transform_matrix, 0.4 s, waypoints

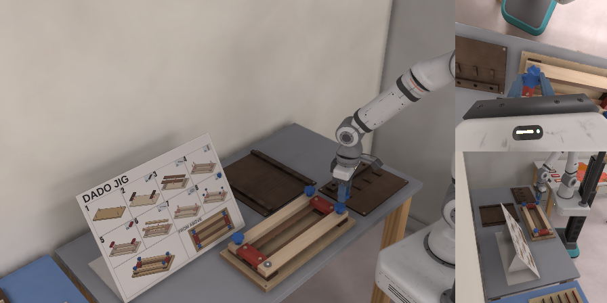R 349 162 972, 0 0 -100, -49 87 0, 33. Base. Camera -525 1032 1922, 73 -40 -55, -50 -87 -4
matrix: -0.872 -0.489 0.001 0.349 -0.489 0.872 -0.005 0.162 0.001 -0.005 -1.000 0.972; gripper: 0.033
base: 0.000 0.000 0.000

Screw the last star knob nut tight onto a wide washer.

matrix: -0.574 -0.819 0.004 0.322 -0.819 0.574 -0.004 0.295 0.002 -0.006 -1.000 0.971; gripper: 0.000
